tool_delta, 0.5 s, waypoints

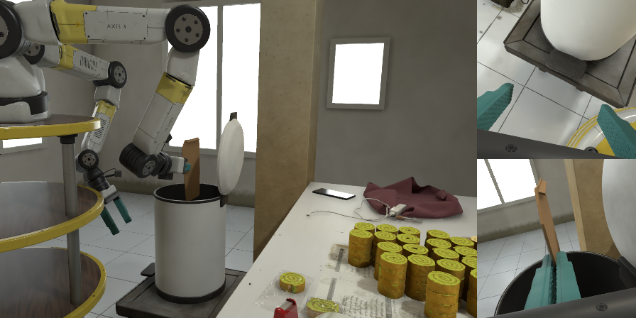R -168 231 1177, 33 24 91, 94 0 -34, 4. L -416 471 1281, 47 88 -3, -7 0 -100, 110. Camera 965, 0 17 99, 100 -2 0

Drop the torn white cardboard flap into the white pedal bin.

R458495513500500500496 L500500500
